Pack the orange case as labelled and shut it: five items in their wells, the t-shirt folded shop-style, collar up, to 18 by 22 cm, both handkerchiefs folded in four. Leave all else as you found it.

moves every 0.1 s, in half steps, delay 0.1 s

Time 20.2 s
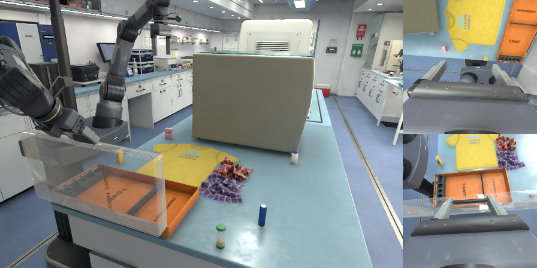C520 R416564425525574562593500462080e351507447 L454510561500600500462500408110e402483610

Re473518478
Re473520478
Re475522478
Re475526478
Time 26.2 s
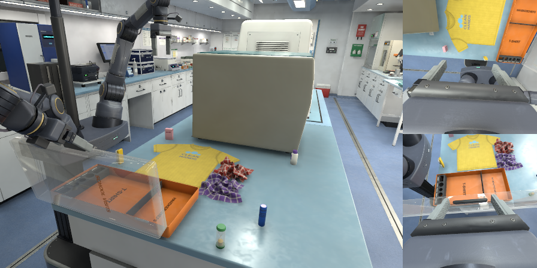C520 R412565416527569567593500462100e340529432 L454510561500600500462500408110e402483610

R500496504
hold
hold
R491488485
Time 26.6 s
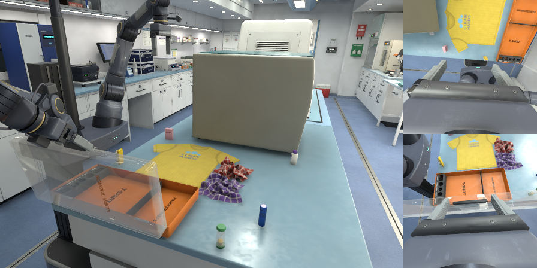C520 R412565416527570566593500462100e340529432 L454510561500600500462500408110e402483610

R486474473500500502497 L500500504500500500496
R489452483492500505500 L497510512
R494434506481500509500 L495522522500500500492
R496424532473500510500 L490536537
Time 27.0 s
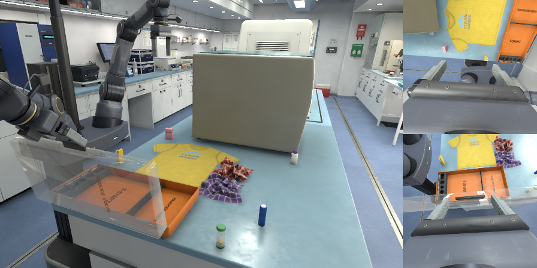C520 R410556413525574562593501462097e344525434 L454513562500600501462500408110e401483613

R497430548469500512490 L485552545500500500487
R496454558467500514500 L485558549
R496482566469500512493 L489554549500500500483
R495500576469500512500 L493552550
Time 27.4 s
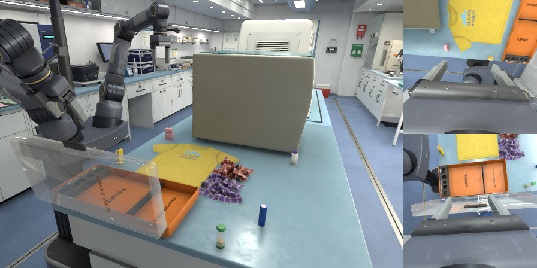C520 R410546424517589543593500462080e338508445 L451525572500600501462500408093e394483622

R492506586471500512494 L493550550498500500496
R492510594471500510500 L493548550
R492510592475498510494 L495542548500500500496
R492512592477500511500 L495542544
